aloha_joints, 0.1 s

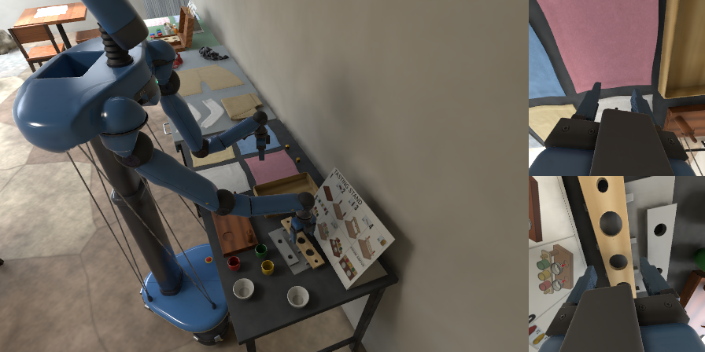R joints -8 33 53 0 -86 72, 618 -135 880, 0 0 -100, -90 -44 0, 79. L joints 20 7 106 0 -113 -20, 446 346 954, 0 0 -100, 0 -100 0, 56. Torso joints 781. Base. Camera 481 -965 2015, -1 73 -68, 100 -1 -3
[0.341, 0.122, 1.845, -0.002, -1.966, -0.345, 0.59, -0.148, 0.581, 0.921, 0.001, -1.504, 1.264, 0.84, 0.781, 0.000, 0.000, 0.000]

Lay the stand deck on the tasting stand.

[0.341, 0.122, 1.844, -0.002, -1.966, -0.345, 0.59, -0.148, 0.588, 0.876, 0.002, -1.466, 1.263, 0.81, 0.781, 0.000, 0.000, 0.000]
